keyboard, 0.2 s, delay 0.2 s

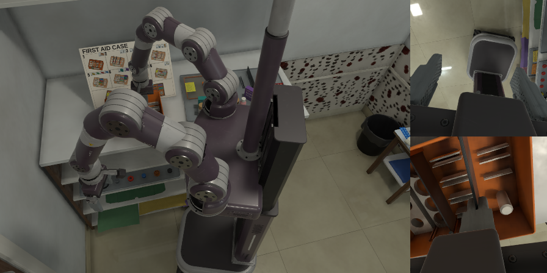R -260 1057 1002, 0 100 0, 99 0 13, 2. L -327 955 474, 0 100 0, 12 0 99, 94. Base. Camera 1168, 2 80 61, 100 -2 0

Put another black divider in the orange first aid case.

R> f3 q2 x2
